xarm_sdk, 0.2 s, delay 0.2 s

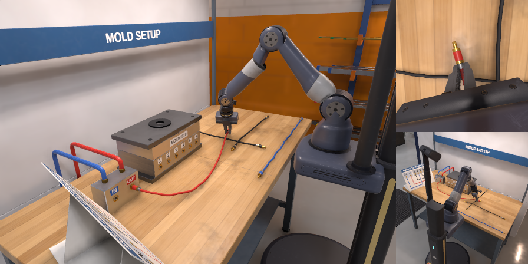R 553 -52 35, 8 -33 -94, -96 -29 2, 10. Base. Camera -2 1139 588, 49 -78 -39, -85 -52 -3
arm.set_servo_cartesian([553.0, -51.6, 35.2, 178.9, -19.7, -73.0])
arm.set_gripper_position(74)
base.move(0.0, 0.0, 0.0)

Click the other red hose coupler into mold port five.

arm.set_servo_cartesian([552.9, -49.1, 44.0, 179.3, -19.5, -72.2])
arm.set_gripper_position(0)
base.move(0.0, -0.1, 0.0)
